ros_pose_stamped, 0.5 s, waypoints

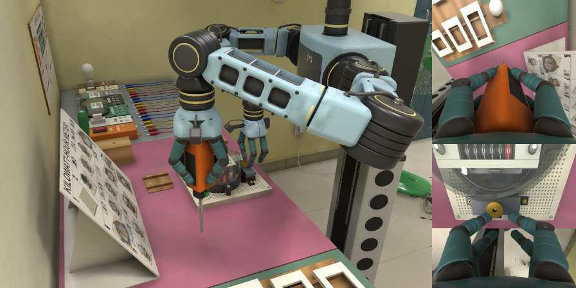R 260 -13 65, 0 0 -100, 28 -96 0, 24, tips 18 -26 132, 19 14 129, -19 20 131, -19 -20 131. L 433 390 260, 0 0 -100, 100 -9 0, 19, tips 19 17 130, 19 -18 130, -19 -17 130, -19 17 130. Base. Camera 447 972 612, -7 -89 -45, -100 8 -1
right_pose: {position: {x: 0.2595, y: -0.0128, z: 0.0648}, orientation: {x: -0.990, y: -0.142, z: 0.001, w: 0.002}}
right_gripper: {position: 0.0236}
right_thumb: {thumb_x: 0.0177, thumb_y: -0.0258, thumb_z: 0.1322}
right_index: {index_x: 0.0186, index_y: 0.0140, index_z: 0.1294}
right_middle: {middle_x: -0.0186, middle_y: 0.0200, middle_z: 0.1309}
right_ring: {ring_x: -0.0186, ring_y: -0.0198, ring_z: 0.1311}
left_pose: {position: {x: 0.4334, y: 0.3898, z: 0.2604}, orientation: {x: 0.737, y: 0.676, z: 0.002, w: 0.000}}
left_gripper: {position: 0.0192}
left_thumb: {thumb_x: 0.0190, thumb_y: 0.0174, thumb_z: 0.1303}
left_index: {index_x: 0.0186, index_y: -0.0180, index_z: 0.1302}
left_middle: {middle_x: -0.0186, middle_y: -0.0168, middle_z: 0.1304}
left_ring: {ring_x: -0.0186, ring_y: 0.0167, ring_z: 0.1304}
base: {forward: 0.0000, left: 0.0000, turn_left: 0.000}

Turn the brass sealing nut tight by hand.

right_pose: {position: {x: 0.2799, y: 0.0037, z: 0.0636}, orientation: {x: -0.990, y: -0.138, z: -0.001, w: 0.000}}
right_gripper: {position: 0.0177}
right_thumb: {thumb_x: 0.0193, thumb_y: -0.0135, thumb_z: 0.1292}
right_index: {index_x: 0.0186, index_y: 0.0196, index_z: 0.1306}
right_middle: {middle_x: -0.0186, middle_y: 0.0204, middle_z: 0.1310}
right_ring: {ring_x: -0.0186, ring_y: -0.0201, ring_z: 0.1312}
left_pose: {position: {x: 0.4358, y: 0.3892, z: 0.2606}, orientation: {x: 0.737, y: 0.676, z: 0.002, w: -0.001}}
left_gripper: {position: 0.0046}
left_thumb: {thumb_x: 0.0175, thumb_y: -0.0099, thumb_z: 0.1159}
left_index: {index_x: 0.0226, index_y: 0.0250, index_z: 0.0972}
left_middle: {middle_x: -0.0146, middle_y: 0.0252, middle_z: 0.0984}
left_ring: {ring_x: -0.0146, ring_y: -0.0263, ring_z: 0.0974}
base: {forward: 0.0000, left: -0.0001, turn_left: 0.000}
